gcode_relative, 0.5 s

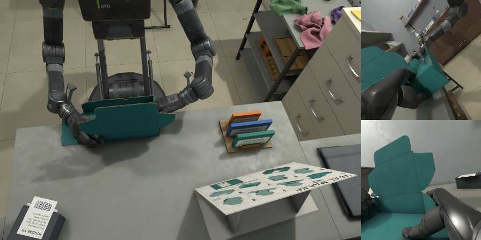R 538 -97 824, 30 84 -45, 88 -6 47, 86, tips 31 -1 124, 20 102 125, 4 97 125, -12 93 122, -28 98 106. L 494 126 832, 19 -35 -92, -3 93 -36, 8, tips 17 -43 122, 22 -65 125, 4 -68 124, -13 -67 124, -28 -87 110. Base. Camera 1074 31 1800, -49 16 -86, 16 98 9

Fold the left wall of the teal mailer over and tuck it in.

T1 G91 G1 X0.0 Y0.0 Z0.0 A0.0 B0.0 C0.0 S94.6
T2 G91 G1 X8.4 Y-0.7 Z-3.7 A7.1 B-15.9 C4.0 S6.9
T2 M100 (thumb) 0.5 -2.1 -0.4
T2 M100 (index) 0.0 1.0 0.0
T2 M100 (little) 0.0 -3.6 0.6
